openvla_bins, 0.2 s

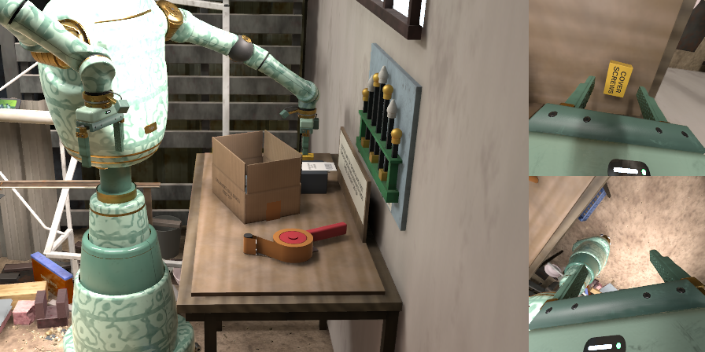R -380 -52 1560, -1 93 37, -44 33 -83, 110. L 151 -104 2445, -2 93 37, 5 -37 93, 74. Base. Camera 1693, 2 -92 -38

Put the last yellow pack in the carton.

128 128 128 128 128 128 255 128 144 134 129 131 128 172 128 128 128
